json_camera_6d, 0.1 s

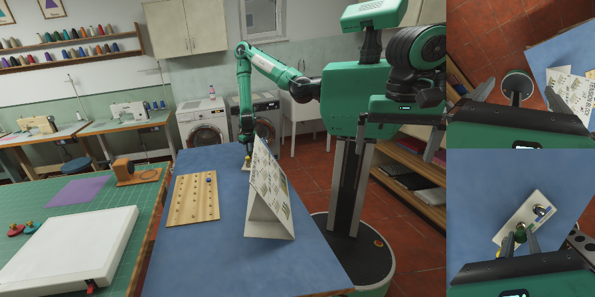R 160 20 1299, 12 89 44, 83 -34 45, 26. L 370 7 469, 13 89 44, -86 -12 50, 110. Base. Camera 1511, -12 -89 -44
{"right": {"position": [0.160, 0.020, 1.299], "rotation": [-0.549, -0.311, 0.776, 0.827, -0.339, 0.449], "gripper": 0.026}, "left": {"position": [0.370, 0.007, 0.469], "rotation": [-0.499, 0.438, -0.747, -0.857, -0.124, 0.500], "gripper": 0.110}, "base": [0.000, 0.000, 0.000]}

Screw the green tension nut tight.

{"right": {"position": [0.161, 0.021, 1.297], "rotation": [-0.060, -0.434, 0.899, 0.991, -0.136, 0.001], "gripper": 0.000}, "left": {"position": [0.370, 0.008, 0.469], "rotation": [-0.499, 0.439, -0.747, -0.857, -0.124, 0.500], "gripper": 0.110}, "base": [0.000, 0.000, 0.000]}
